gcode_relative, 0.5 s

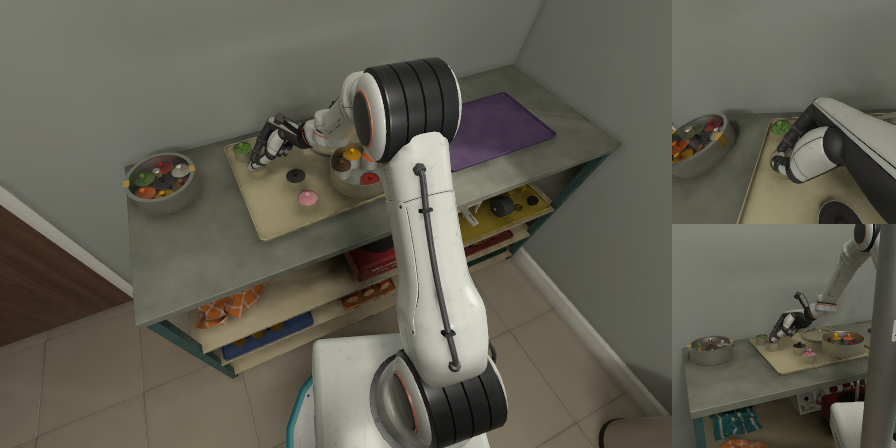R 709 332 60, -16 69 -71, 98 21 -1, 0, tips 23 50 176, 23 78 178, 9 62 97, -14 57 86, -30 57 78. Camera 13 152 716, 56 -4 -82, -8 -100 0

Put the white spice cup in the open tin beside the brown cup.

G91 G1 X-0.3 Y-1.3 Z28.6
M100 (middle) 0.1 0.4 -4.6
M100 (ring) 0.0 1.0 -4.5
M100 (little) -0.9 1.5 -3.7
